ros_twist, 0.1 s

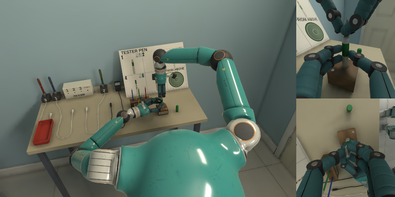R 577 -59 128, 0 -1 -100, -99 13 0, 3, tips 0 -10 146, 12 10 147, -12 10 147. L 568 -51 71, 34 -94 -5, -94 -34 0, 8, tips 0 12 145, 12 -13 147, -12 -13 146. Base. Camera -361 136 863, 78 -10 -62, -17 -98 -6

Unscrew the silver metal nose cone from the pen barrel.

right_twist: {linear: {x: 0.000, y: 0.000, z: 0.000}, angular: {x: 0.00, y: 0.00, z: 0.00}}
right_gripper: {position: 0.000}
right_thumb: {thumb_x: 0.000, thumb_y: 0.000, thumb_z: 0.000}
right_index: {index_x: 0.000, index_y: 0.000, index_z: 0.000}
right_middle: {middle_x: 0.000, middle_y: 0.000, middle_z: 0.000}
left_twist: {linear: {x: 0.000, y: 0.000, z: 0.000}, angular: {x: 0.00, y: 0.00, z: 0.00}}
left_gripper: {position: 0.000}
left_thumb: {thumb_x: 0.000, thumb_y: 0.000, thumb_z: 0.000}
left_index: {index_x: 0.000, index_y: 0.000, index_z: 0.000}
left_middle: {middle_x: 0.000, middle_y: 0.000, middle_z: 0.000}
cmd_vel: {linear: {x: 0.000, y: 0.000}, angular: {z: 0.00}}
